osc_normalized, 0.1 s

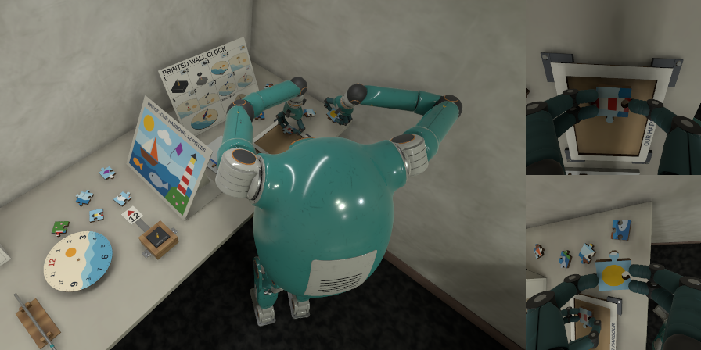R 501 -249 105, 49 0 -87, -69 -60 -39, 37, tips 0 -27 130, 12 27 131, -12 27 131. L 506 -67 30, 0 0 -100, -80 -60 0, 37, tips 0 28 129, 12 -27 130, -12 -27 130. Base. Camera -486 329 1077, 58 -17 -80, -20 -98 7

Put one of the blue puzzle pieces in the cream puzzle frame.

[0.000, 0.000, 0.000, 0.000, 0.000, 0.000, 0.64, 0.000, 0.000, 0.000, 0.000, 0.000, 0.000, 0.000, 0.000, 0.000, 0.014, -0.007, -0.010, 0.002, -0.013, 0.000, 0.64, 0.000, 0.000, 0.000, 0.000, 0.000, 0.000, 0.000, 0.000, 0.000, 0.000, 0.000, 0.000]
